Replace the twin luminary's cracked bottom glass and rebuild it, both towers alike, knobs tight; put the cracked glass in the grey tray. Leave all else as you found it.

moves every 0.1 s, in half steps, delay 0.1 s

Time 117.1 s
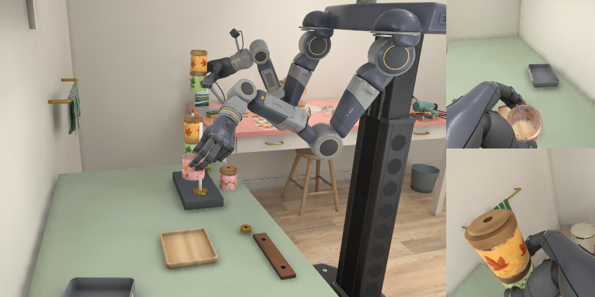C519 R480556598432558455445501583051t516513625i523579625m507579625r490543556l478542551e560593627 L484587487437577489483500599051t515487625i524421625m507421625r490458556l478458551e579588531

L506422578500516500500
L506424578500516500500
L508424577500516500500
L508424575500516500500
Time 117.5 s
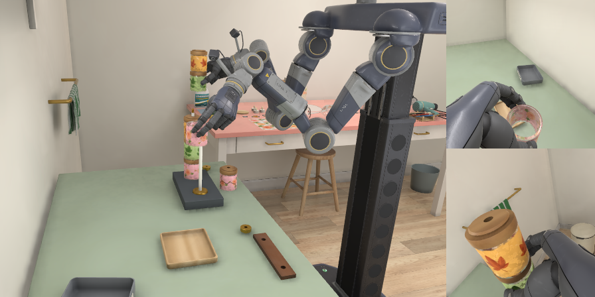C519 R480556598432558455445501583051t516513625i523579626m507579625r490543556l478542551e560593627 L485570505436577497495500600051t515487624i524421625m507421625r490457556l478458551e575584536

Rt501535491 L507428573500516500500
L507444564500514500500
L506464552500510500500
L506500534501508502500
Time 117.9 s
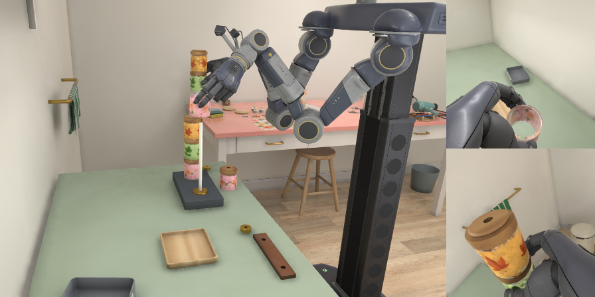C519 R480556598432558455445501583051t515513624i523579626m507579625r490543556l478542551e560593627 L486555521436577504506500600051t515487624i524421625m507421625r490457556l478458551e569578541

L504536520
L502566506
L502586499
L504594498
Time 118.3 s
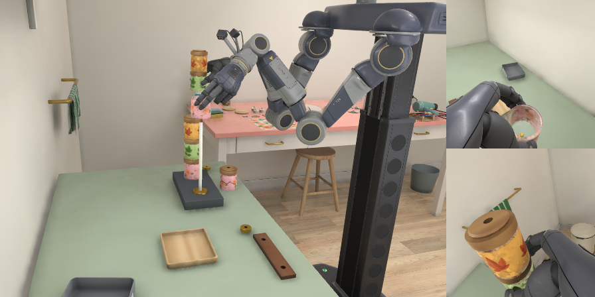C519 R480556598432558455445501583051t515513624i523579626m507579625r490543556l478542551e560593627 L486562527436576506510500600051t515487624i524421625m507421625r490457556l478458551e573582542

L504594500
L504594500
L504594498
L504594498
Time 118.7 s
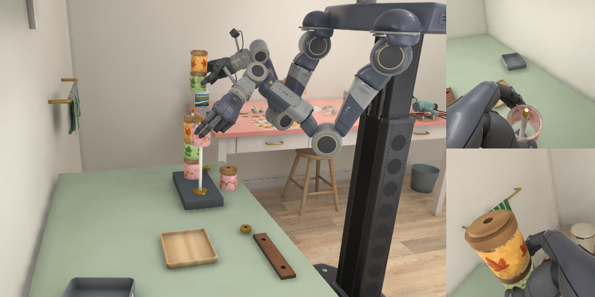C519 R480556598432558455445501583051t515513624i523579626m507579625r490543556l478542551e560593627 L486583527436576506510500600051t515487624i524421625m507421625r490457556l478458551e585590538

L504594498
L502588499
L502578499
L504556498
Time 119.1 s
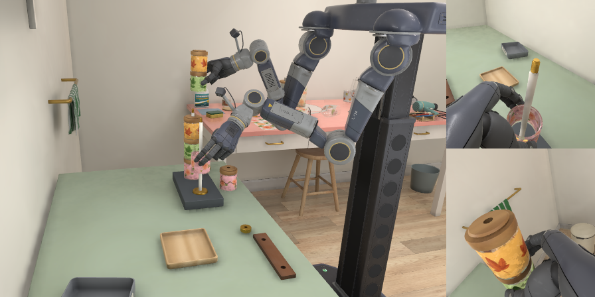C519 R480556598432558455445501583051t515513624i523579626m507579625r490543556l478542551e560593627 L486604527436576506510500600051t515487624i524421625m507421625r490457556l478458551e594594534

L504534498
L504514498
L502502499
hold
